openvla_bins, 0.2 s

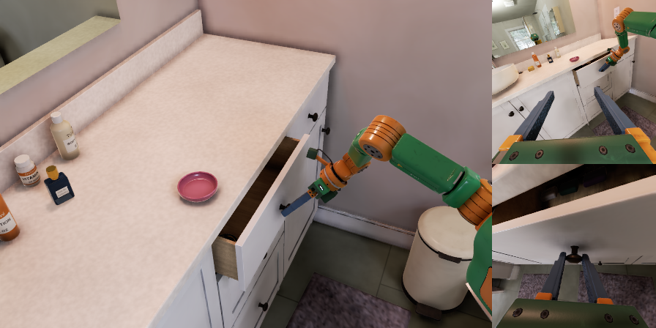R 115 122 1183, -68 57 45, 42 -21 89, 31. L 258 297 598, -59 -32 74, 81 -25 53, 80. Camera 918, -4 -76 -64

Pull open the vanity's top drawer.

142 131 122 128 128 128 1 128 128 128 128 128 128 255
